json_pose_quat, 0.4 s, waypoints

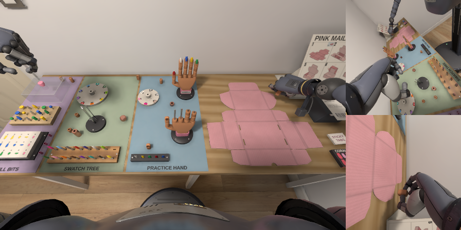R 595 -507 81, 42 -39 -82, 68 73 0, 5, tips 18 32 106, 18 61 108, 7 44 66, -10 41 60, -22 40 54. L 440 409 323, 0 0 -100, -9 100 0, 14, tips 17 -26 106, 17 -68 108, 7 -44 74, -10 -40 66, -21 -39 60. Base. Head 0 56. Camera 121 0 590, 56 0 -83, 0 -100 0
{"right": {"position": [0.595, -0.507, 0.081], "rotation": [0.282, 0.347, 0.888, -0.111], "gripper": 0.005, "thumb": [0.018, 0.032, 0.106], "index": [0.018, 0.061, 0.108], "middle": [0.007, 0.044, 0.066], "ring": [-0.010, 0.041, 0.060], "little": [-0.022, 0.040, 0.054]}, "left": {"position": [0.440, 0.409, 0.323], "rotation": [0.002, -0.044, 0.999, -0.001], "gripper": 0.014, "thumb": [0.017, -0.026, 0.106], "index": [0.017, -0.068, 0.108], "middle": [0.007, -0.044, 0.074], "ring": [-0.010, -0.040, 0.066], "little": [-0.021, -0.039, 0.060]}, "base": [0.000, 0.000, 0.000], "head": [-0.002, 0.978]}

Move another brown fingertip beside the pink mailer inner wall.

{"right": {"position": [0.578, -0.418, 0.081], "rotation": [0.299, 0.124, 0.945, -0.038], "gripper": 0.003, "thumb": [0.017, 0.033, 0.105], "index": [0.018, 0.058, 0.106], "little": [-0.021, 0.040, 0.054]}, "left": {"gripper": 0.015, "thumb": [0.017, -0.027, 0.106]}}
